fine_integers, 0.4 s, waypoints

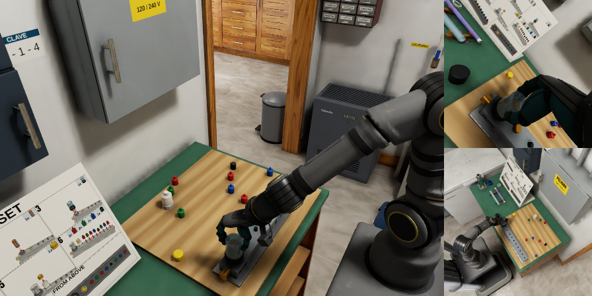R 400 178 930, 0 1 -100, 99 11 0, 34, tips 13 16 104, 17 63 105, 3 63 105. Base. Camera 113 639 1579, 47 -68 -57, -83 -55 -2
40019,17810,92994,-20844,-23389,-43,3449,1336,1604,10439,1728,6349,10515,306,6278,10543,0,0,0

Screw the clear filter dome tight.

40048,17823,93047,-27223,-15619,54,1997,1436,3704,9939,1754,4864,10227,325,5345,10327,91,-43,7
